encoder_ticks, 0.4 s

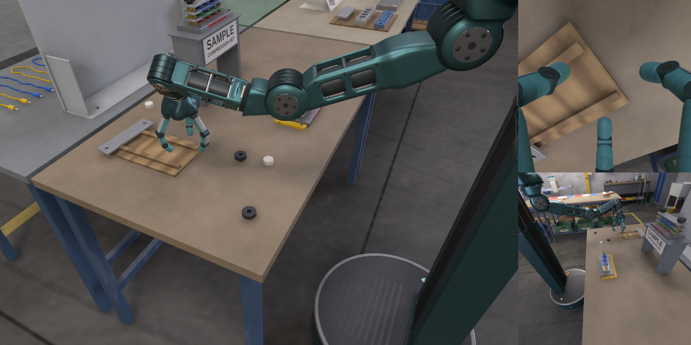R joints -21 61 46 -41 -99 -105, 648 140 872, 0 -1 -100, -44 90 -1, 80, tips 0 -48 152, 42 24 152, -42 24 152. Torso joints 563. Base. Camera 102 763 1442, 35 -67 -65, -89 -45 -2
1811,2739,2569,1584,917,854,80,0,-48,152,42,24,152,-42,24,152,563,0,0,2048

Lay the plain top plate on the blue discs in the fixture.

1810,2738,2571,1584,916,853,80,0,-48,152,42,24,152,-42,24,152,563,112,0,2047
